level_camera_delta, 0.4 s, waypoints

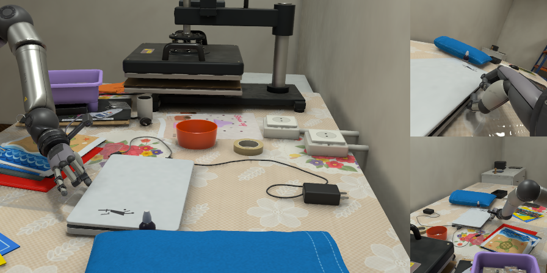R -223 404 773, 62 75 -22, 10 -36 -93, 1, tips 12 21 92, 17 32 57, 6 37 62, -15 122 82. Camera 430, 1 35 94, 100 -2 0

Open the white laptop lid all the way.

R497501503509524506499t502502498i500500501m500500500r499500500
